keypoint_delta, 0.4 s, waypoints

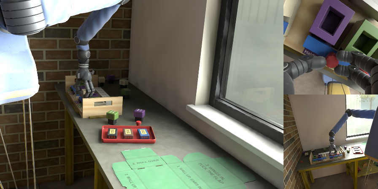R -324 586 1878, 0 100 0, 76 0 -64, 16, tips 0 -20 158, 15 20 160, -15 18 159. Base. Camera 1518, 2 28 96, 100 -6 0

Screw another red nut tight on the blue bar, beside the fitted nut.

R502500500527500498472500502t500510495i500490496m500493497 B499500500
